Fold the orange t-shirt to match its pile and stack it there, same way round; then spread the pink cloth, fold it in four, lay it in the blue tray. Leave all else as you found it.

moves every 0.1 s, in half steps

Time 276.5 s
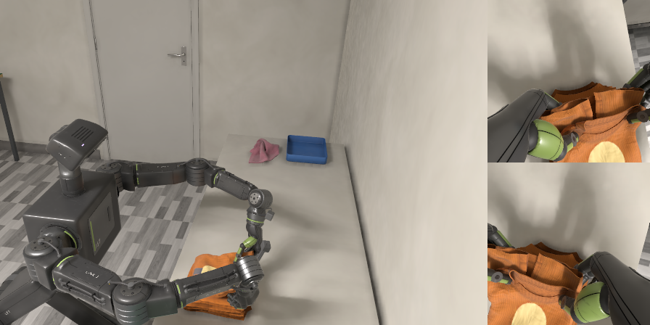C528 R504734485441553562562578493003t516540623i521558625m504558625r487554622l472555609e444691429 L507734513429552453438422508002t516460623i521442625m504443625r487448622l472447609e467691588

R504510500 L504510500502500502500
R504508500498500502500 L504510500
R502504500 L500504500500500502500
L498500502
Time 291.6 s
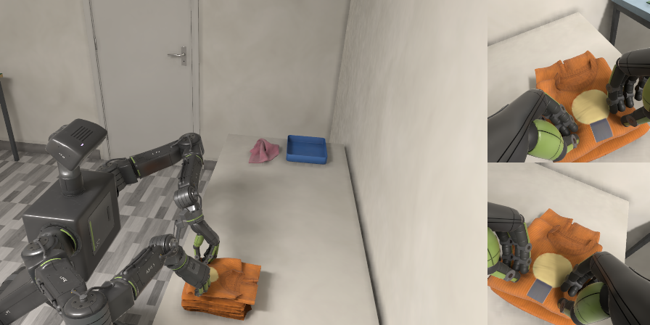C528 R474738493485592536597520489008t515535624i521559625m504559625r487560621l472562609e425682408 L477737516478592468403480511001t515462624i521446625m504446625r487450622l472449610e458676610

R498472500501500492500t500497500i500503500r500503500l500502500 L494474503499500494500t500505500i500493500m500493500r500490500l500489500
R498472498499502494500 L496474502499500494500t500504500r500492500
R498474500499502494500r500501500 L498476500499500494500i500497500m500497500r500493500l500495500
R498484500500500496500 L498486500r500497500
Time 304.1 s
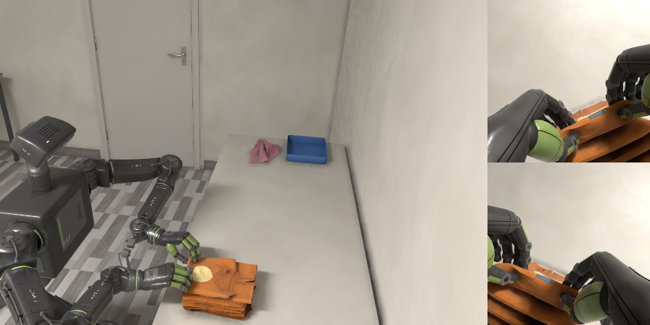C528 R466738494572565526568427492002t518543621i521560625m504560624r487557622l473559610e399709410 L469738517564565458431572508007t516462622i521441624m504440625r487443622l472441609e437701610

R486498504 L486498502
R486498502500500498500 L486498502500500498500
R484498502 L484498502
R484500502500500498500 L484500502500500498500
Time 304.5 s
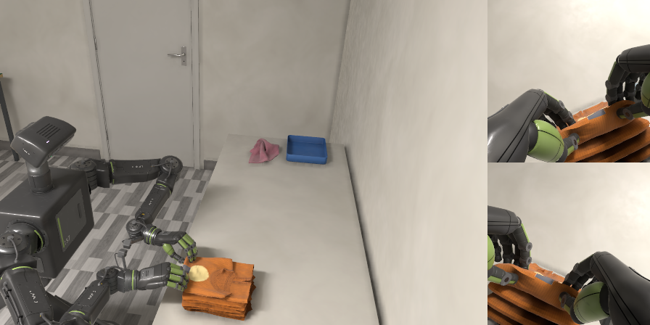C528 R463738494573564526567426492002t518543621i521560625m504560624r487557622l473559610e398710410 L466738517565564458433574507007t516462622i521441624m504440625r487443622l472441609e437702609

R488498501 L488498501
R492498501500500498500
L496498500
hold
hold
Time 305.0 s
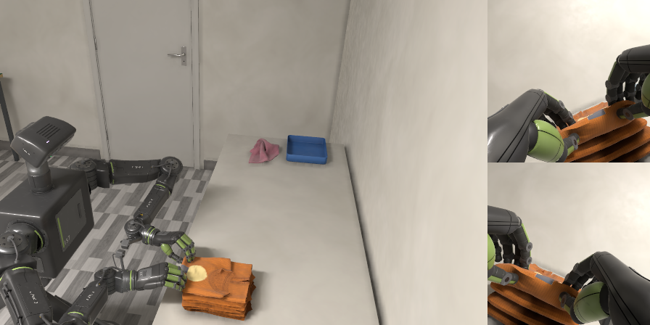C528 R462738495573563526566426492002t518543621i521560625m504560624r487557622l473559610e398710410 L464738517565563458433574507007t516462622i521441624m504440625r487443622l472441609e437703609

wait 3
R496500500500500502500 L496502500500500502500
R492504501501500506500m501496499 L492504501500500504500
R488506501499500510500t499509497 L488506501501500508500
R488506501500498512500t499508497i499492497 L488506501501500510500
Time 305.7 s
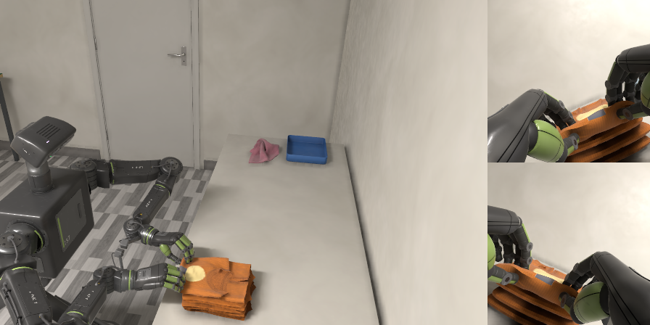C528 R460739495570567526570429492002t518543621i521560625m504560625r487557622l473559610e398710410 L463739517562566458430571508007t516462622i521441624m504440625r487443622l472441609e437703609

R490504501502500514500t499502499i499496498m500499499r500503500l500503500 L490506501502500514500t499501500i500499500m500498500r500497500l500497500
R492502501502500516500t498493502i500501500m500503500r500507500l500507500 L492504501502500516500t499507502i500495501m500495501r500492500l500492500e500488502
R490500503502500518500t497481503i501510501m500511501r501510499l501510500 L490500503502500518500t499514502i500489501m500490501r500486500l500490500e500480502
R490498501502500518500t498485502i501507501m500506500r501508500l500507500 L490496503502500518500t499511501i500492501m500494500r500491500l500492500
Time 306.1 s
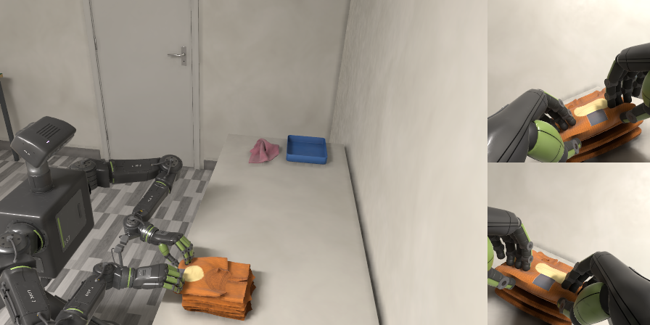C528 R458740495561575527579439491020t515531624i521566625m504567625r487565621l473567610e398708409 L461740518554574460422562509024t515472624i521433625m504432626r487432622l472433609e437701610

R490496501502500518500t499484501i500510500m500508500r500510500l500509500e504472498 L490496501502500520500t500510501i500492501m500493500r500492500l500491500
R490494503502500520500t500494500i500503500m500503500r500505500l499505500e504472498 L490494501502500520500t500505500i500496500m500497500
R490494503503500522500t500495500i500505500m500505500r500506500l500507499e502476498 L490494501502500520500t500505500i500496500m500496500r500496500l500494500
R492494501502500520500t500496500i500504500m500504500r500504500l500505499 L492494501502502520500t500504500i500496500m500497500r500497500l500496500
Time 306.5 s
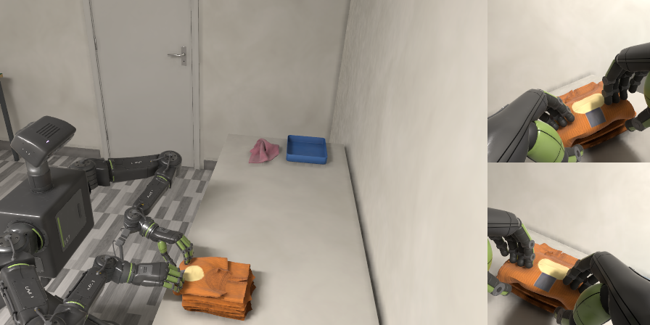C528 R456740495550581529586450490035t515522624i521571625m504572625r488572622l472574610e398702409 L459740518543581461414550510036t515479624i521428625m504428625r487427622l472425609e437697611

R494494501500500520500r500504500 L494494501502500520500i500497500m500497500
R496492500500500520500t500498500r500502500l500502500 L496492502502500520500
R498492500502500518500 L500492500502500518500
R500490500502500516500 L502490500502500516500
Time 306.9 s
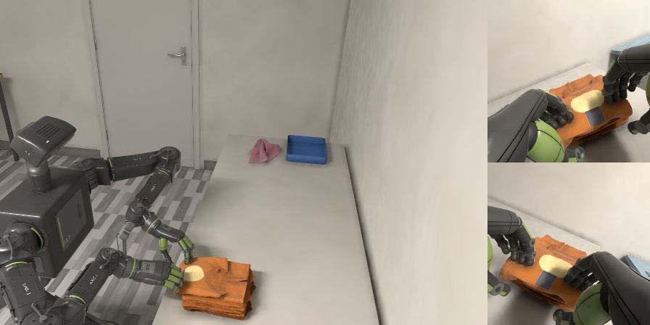C528 R455739495538588530593464490041t515519624i521575625m504575625r488576622l472578609e398698408 L458739518531587462408537511042t515481625i521425626m504425625r487425622l472423610e436693613

R502486500502500514500 L500486500502500514500
R502482502501500512500 L500482502501500512500
R502478502501500512500 L502480502501500512500
R502476502501500512500 L502478502501500512500e496474502
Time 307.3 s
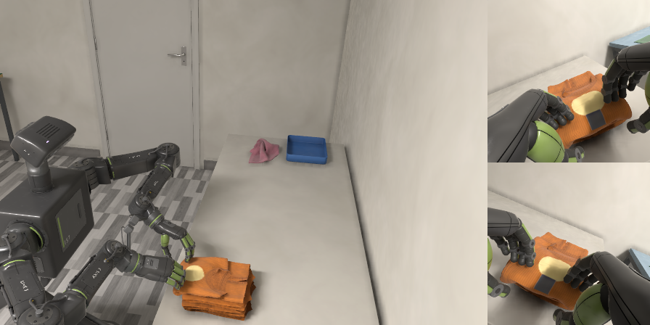C528 R455736495529591531596473489041t515519624i521575625m504575625r488576622l472578609e399693408 L458736518521591463404527511042t515481625i521425626m504425625r487425622l472423610e436690614

R502478500501500510500 L502476502501500510500e496474500
R502478500501500508500 L502476500499500508500e495478505
R502480500501500508500e500478504 L502480500501500508500
R502480502501500508500 L502480500501500508500
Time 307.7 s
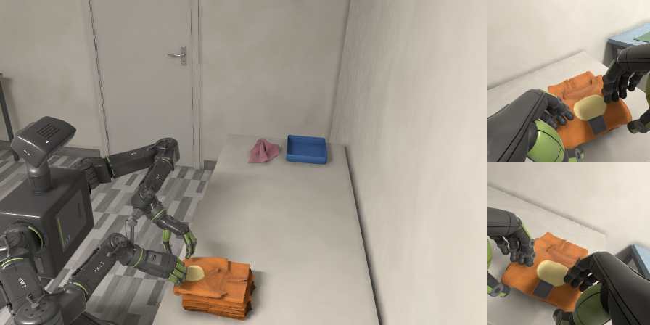C528 R456732495522592532597481489041t515519624i521575625m504575625r488576622l472578609e399689409 L458732518515592464403520511042t515481625i521425626m504425625r487425622l472423610e435684614

R500486502 L502486500
R498496500 L500496502500500502500
hold
hold
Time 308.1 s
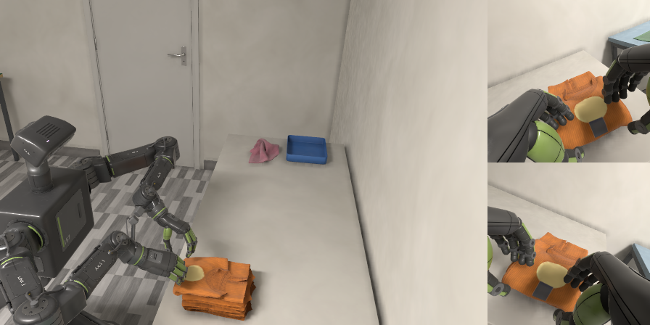C528 R456731495520592532598483489041t515519624i521575625m504575625r488576622l472578609e399687409 L459731518512593464402517511042t515481625i521425626m504425625r487425622l472423610e435683614

R514488498499500506500t500501500r500497500l500497500 L512488499500500504500t500498500i500501500r500502499l500502500
R530480496499500510500t500506500i500498500m500499500r500494500l500494500 L528480499501500510500t500493499i500503499m500502499r500506500l500506500
R540476495502500514500t500505500i500496500m500495500r500496500l500495500 L538478499502500514500t500494500i500505500m500505500l500503500
R544478495502500516500t500505500i500495500r500495500l500495500 L544478497502500514500t500495500i500505500r500505500l500504500
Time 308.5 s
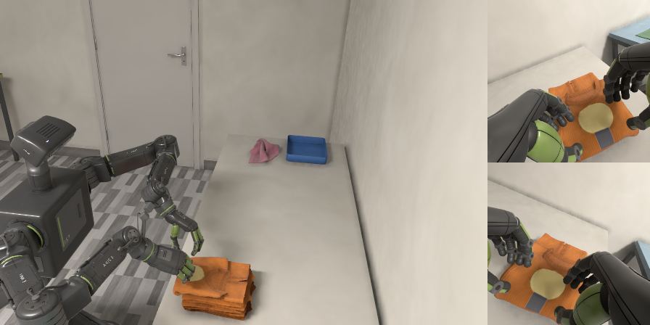C528 R463727494512594533599491489034t515523624i521572625m504572625r488571622l472573609e400685410 L465727518505594465401509511033t515476624i521428625m504428625r487430622l472427610e434681614

R548482494502500516500t500504500i500496500m500495500r500495500l500495500 L548482496502500514500t500497500m500504500r500504500l500504500
R551490492502500514500i500496500m500495500r500495500l500495500 L552490496502500516500t500496500i500505500m500505500r500506500l500504500
R554496493502500514500t500504500i500496500m500495500r500495500l500495500e521490522 L554494495500500516500t500496500i500505500m500505500l500505500
R554500493502500514500t500504500i500496500m500495500r500495500l500495500 L554498495500500514500t500496500i500505500m500505500r500506500l500505500
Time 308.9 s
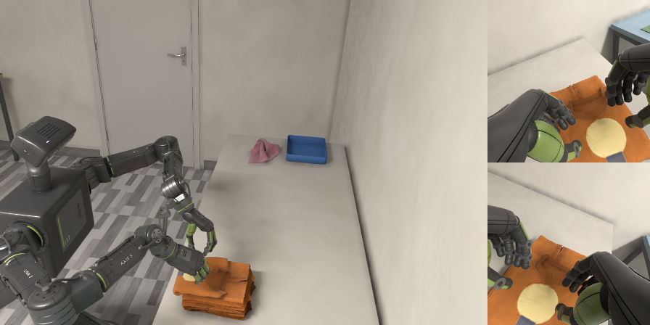C528 R474726493500594534599503489024t515527624i521567625m504566625r488564622l472566609e404682415 L477726516493594466401497512023t515471624i521434625m504434625r487436622l472432610e436680611

R552498494502500514500t500504500i500495500m500495500r500495500l500496500 L552500496501500512500t500496500i500505500m500505500l500506500e511500472
R548500496501500512500t500504500i500495500m500495500r500495500l500496500 L550502494501500512500t500496500i500505500m500505500r500504500l500506500e511500472
R544502497501502510500t500504500i500495500m500495500r500497500l500497500 L544502495501500510500t500496500i500505500m500505500e511504472
R538504495501502508500t500504500i500495500 L536502496501500508500t500498500i500502500m500502500e511506472
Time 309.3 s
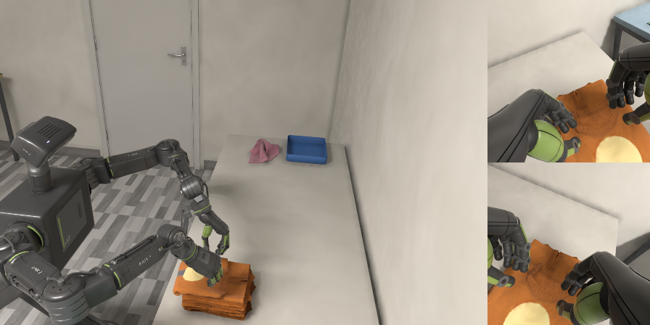C528 R484726492492593535599512489014t515532624i521562625m504560625r488559622l472562609e410682421 L486726515485593467401489512013t515467624i521440625m504439625r487441622l472439610e438681605

R520502498500500504500t500503499i500499499m500499499 L520500498t500495498i500503499m500502499
Rt500509498i500496499m500497499 L504500501500498502500t500498500i500501500m500502500
Rt500502500i500499500m500499500 Lt500494498i500503499m500502499
Rt501507498i500495499m500498500 Lt501489497i499506498m500503499
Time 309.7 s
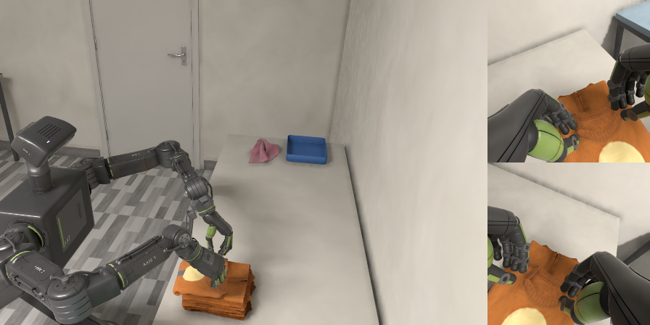C528 R486727491491593535598514489004t515538623i521558625m504557625r488559622l472561609e411683422 L489727515483593467402486511004t516462623i521443625m504442625r487441622l472439610e439681603

R500498500t501512496i499492498m500496499 L500498500t500502500i500499500m500499500
R502502498t500497501i500501501m500501500 L502502500t500499500i500501500m500501500
R502508498500500502500 L502506500t500494498i500503499m500502499
R501508496 L502508500t501489496i500506498m500503499
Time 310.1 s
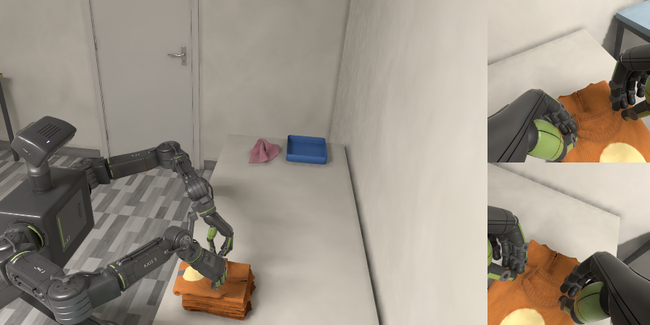C528 R487728491490593536598515489005t515537624i521557625m504558625r488559622l472561609e412683422 L490728515483593467402486511000t516457622i521446624m504444624r487441622l472439610e439682603

R502508498 L504508500500500502500t499506502i500497501m500498501
R502508498 L504508500
R502508498500500502500 L502508500
R502508498 L500510502
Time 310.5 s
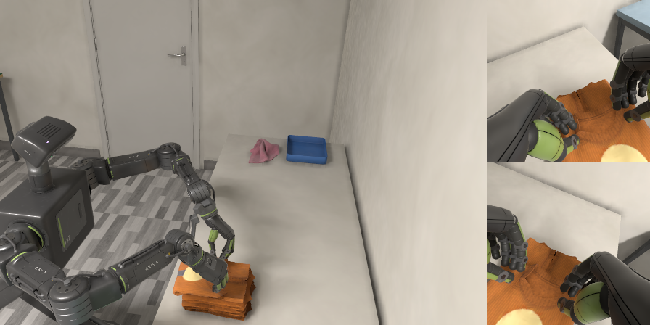C528 R488730490489593536598516489007t515536624i521558626m504558625r488559622l472561609e412684423 L490730514482593467402485511006t515463624i521442625m504442625r487441622l472439610e439683602

R502508498 L500510502500500502500
R500508498 L502508502
R500508498498502502500 L502508500
R500508498 L500508500
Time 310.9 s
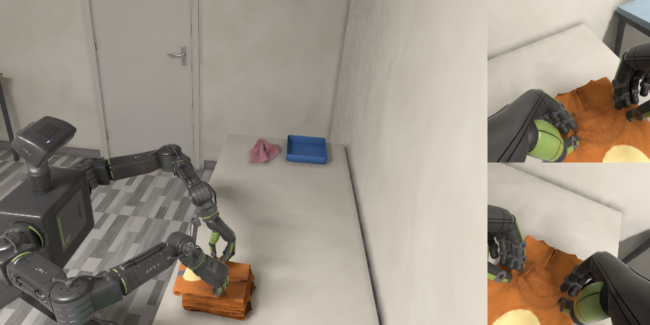C528 R488733489488593535598517488007t515536624i521558626m504558625r488559622l472561609e412686423 L491733514481593468402484511007t515464624i521442625m504441625r487441622l472439610e440685601

R500508500500500500500 L498508500500500502500
R498508502 L498508502
R498510500 L498510500
R498510500500500502500 L498510500
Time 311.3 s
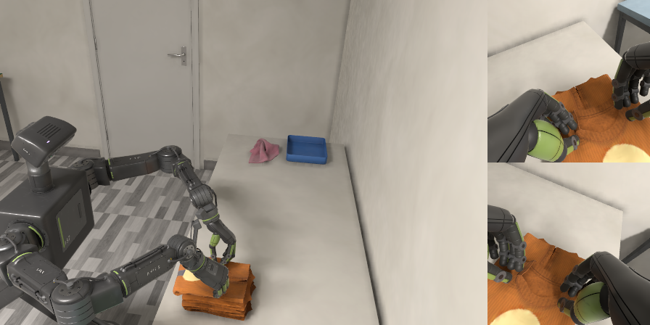C528 R488735489488593535598517488007t515536624i521558626m504558625r488559622l472561609e412687423 L491735515480593468402483511007t515464624i521442625m504441625r487441622l472439610e440686601

R498510500 L498510500
R498508500 L498508502
R498508500 L498508502
R498508500 L498508500
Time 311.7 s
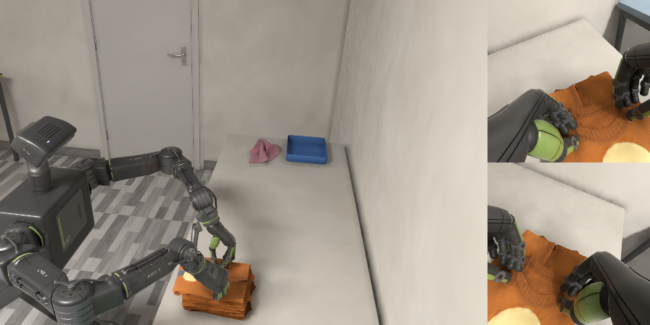C528 R488738489487593536598518488007t515536624i521558626m504558625r488559622l472561609e413688423 L491738515480593468402483511007t515464624i521442625m504441625r487441622l472439610e440687601

R498510502 L498510500
R498506502 L498506500
R498502500
hold
R498498500 L498500500
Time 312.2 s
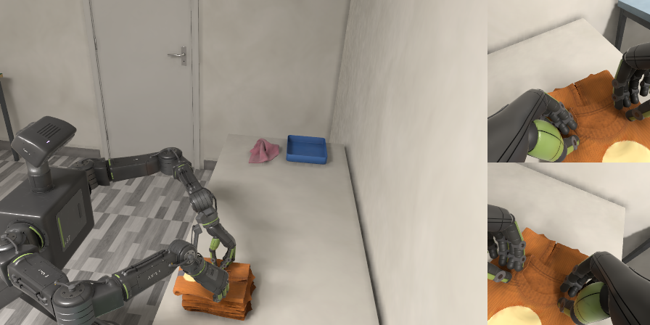C528 R488739489487593536598518488007t515536624i521558626m504558625r488559622l472561609e413689423 L491739515481593468402483511007t515464624i521442625m504441625r487442622l472439610e440688601

Lr501499500
hold
Rm499500501
Lr500499500
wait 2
R500498500 L500498500
R502498500 L504498500r499499501
R504500500m501501500 L506500499
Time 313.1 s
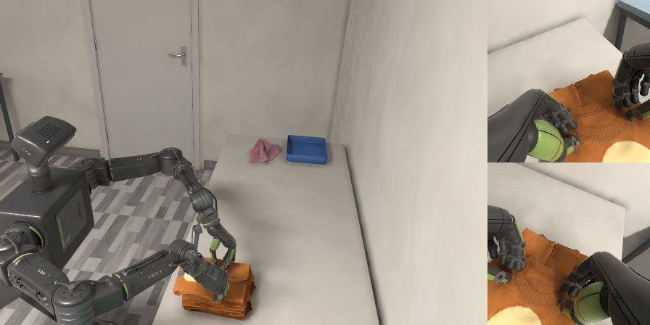C528 R489739489487593536598518488007t515536624i521558626m503558626r488559622l472561609e413689423 L492739514480593468402483511008t515464624i521442625m504441625r488442621l472439610e440688601

R506500501 L506500501r499498501
R506498501 L506500501
R506498499 L506500499
R508498499 L506498499
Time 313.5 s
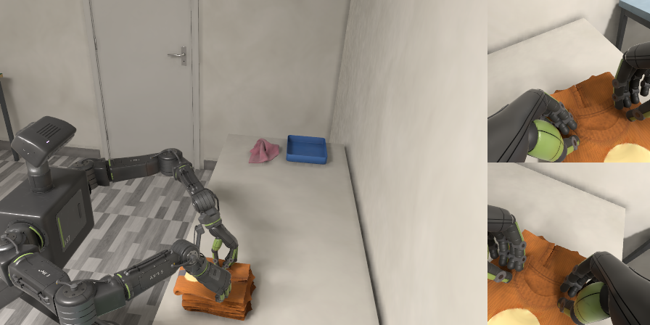C528 R490739489487593536598518489007t515536624i521558626m504558625r488559622l472561609e414689424 L493739514480593468402483511008t515464624i521442625m504442625r487442621l472439610e441689600

R508498499500500498500m500501500 L508498499m500500501r500497501
R508498499 L508500501
R508498499 L508500501r500497501
R508498501 L508500501
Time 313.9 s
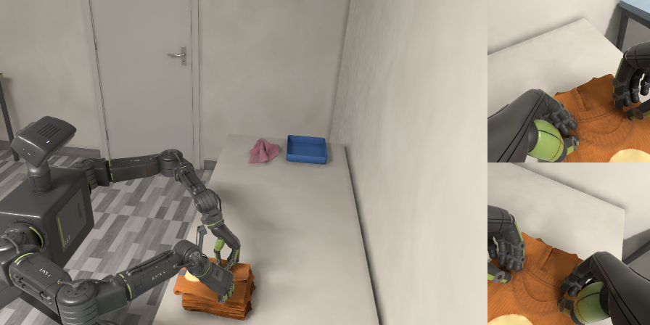C528 R492739489488593536598517489007t515536624i521558626m504559625r488559622l472561609e414690425 L495739514480593468402483511007t515464624i521442625m504442626r488441621l472439610e441689599

R508498501 L508500501m500499500
R508498499 L508498499
R508498499 L508498499e503496490
R508498499 L508500499
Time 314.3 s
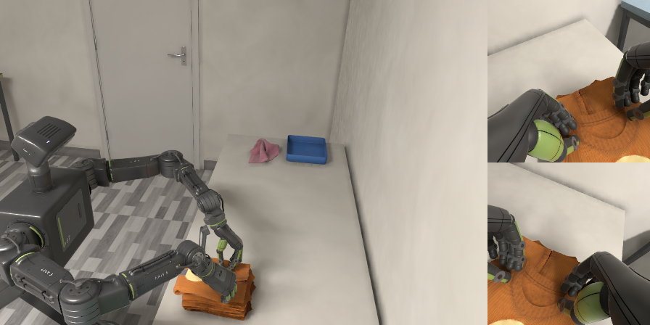C528 R495739489488593535598517489007t515536624i521558626m504559625r488559622l472561609e415690426 L497739514480593468402483511007t515464624i521442625m504442625r488441622l472439610e441689598

R508498499 L508498501500502500500
R506498499 L508500501
R506498501 L506500499
R506498501 L506498499
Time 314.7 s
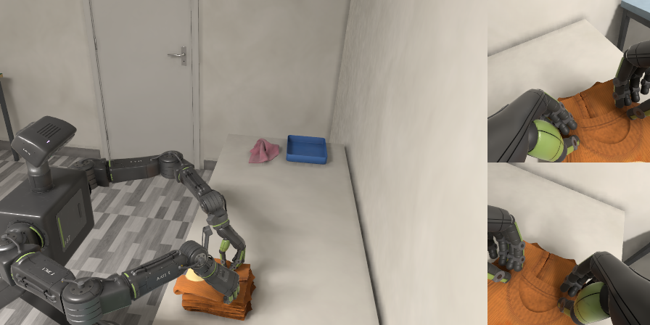C528 R496739488488593536598517489007t515536624i521558626m504559625r488559622l472561609e416690427 L499740514480593468402483512007t515464624i521442625m504442625r488441622l472439610e441689596

R506498499 L506498501
R504498500 L504500500
R504498500 L504500500r500500501
Lr500501500
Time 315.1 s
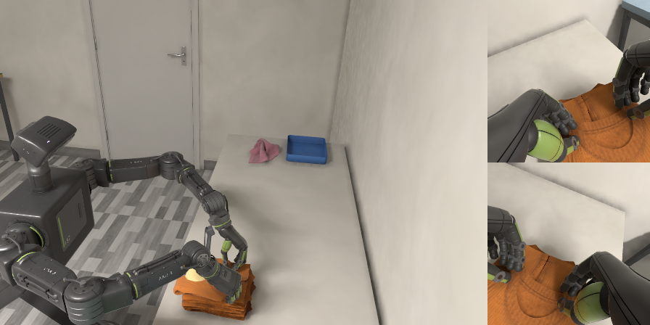C528 R498739488488593536598517489007t515536624i521558626m504559625r488559622l472561609e417690428 L501740514480593468402483512007t515464624i521442625m504442625r487440622l472439610e442690595

hold
L498498500
Lr500499500
hold
R498492500 L498492500
R498484500 L496484500
R496480500502500500500 L496478500500498500500
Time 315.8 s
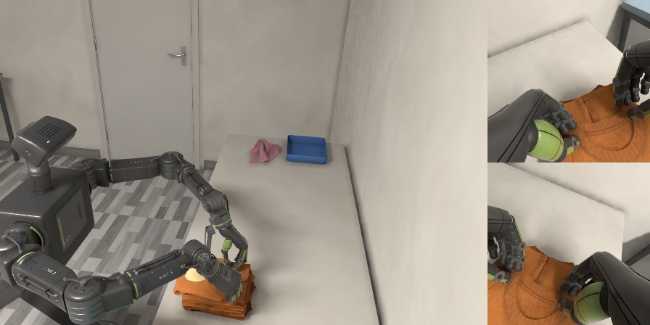C528 R498738488488593536598517489007t515536624i521558626m504559625r488559622l472561609e417690429 L501738514480593468402483512008t515464624i521442625m504442625r488441622l472439610e442689595

R496478502e500486502 L496476500r500501500
R494480503 L494478501
R494484503 L494482501
R490490503 L490490501
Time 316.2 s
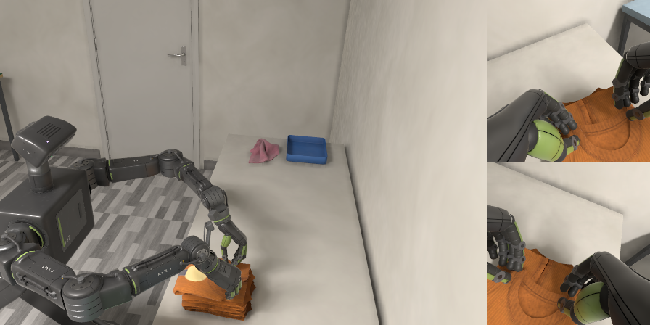C528 R498735488488592536598517489007t515536624i521558626m504559625r488559622l472561609e416687428 L500734514480593468402483511008t515464624i521442625m504442625r488441622l472439610e441687595

R486492504 L486494502
R478496505 L478494503
R472496505 L472494503
R468496506m500499500 L470496504
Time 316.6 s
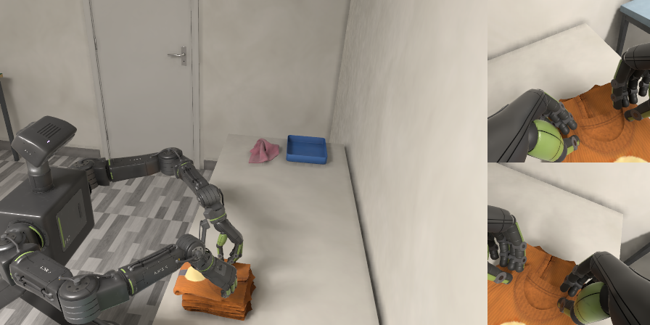C528 R494734489488592536598517489007t515536624i521558626m504559625r488559622l472561609e415687426 L496734514480593468402483511008t515464624i521442625m504442625r488441622l472439610e441686598

R470496506 L470498504
R474498505 L474498503e496494513
R480500504 L480498502e497490506
R486504502 L484504500
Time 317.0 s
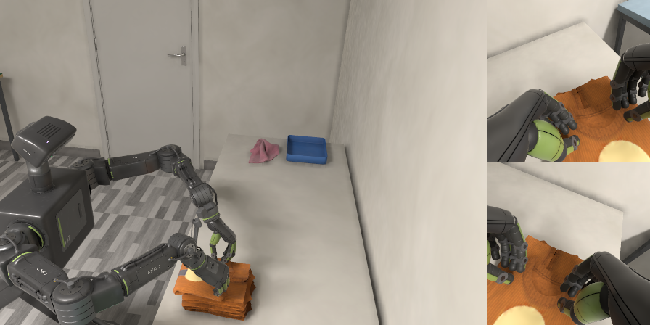C528 R489734490488592536598517489007t515536624i521558626m504558625r488559622l472561609e413687423 L491733515480593468402483511008t515464624i521442625m504442625r488441622l472439610e440685601

R490508501 L490508501
R492514501 L492514501
R494518503 L494518503
R494518503 L496518502
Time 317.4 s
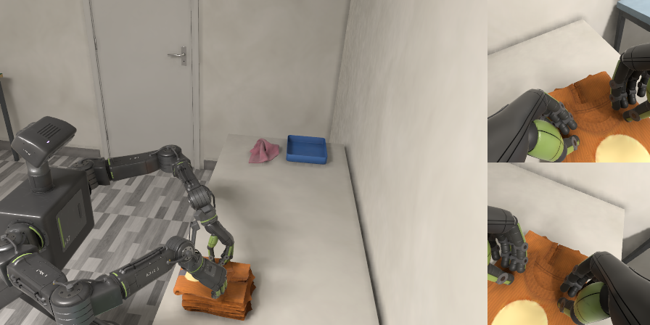C528 R487736490488592536598517489007t515536624i521558626m504558625r488559622l472561609e412688422 L490736515480593468402483511008t515464624i521442625m504442625r488441622l472439610e440686602

R496516500 L496518500
R498510500 L496512500
R498504500
Lr500499500
